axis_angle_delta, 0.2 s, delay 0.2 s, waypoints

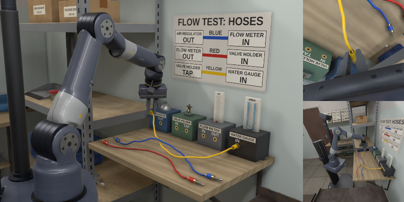R 449 354 1001, 2 26 -96, -100 8 0, 15. Base. Camera 82 -961 1345, 26 94 -21, 96 -27 1

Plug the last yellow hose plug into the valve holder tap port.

position: 7.0 -3.2 -0.2; rotation: -0.01 -0.01 -1.00 24.9; gripper: 0.0
base: 0.0 0.0 0.0
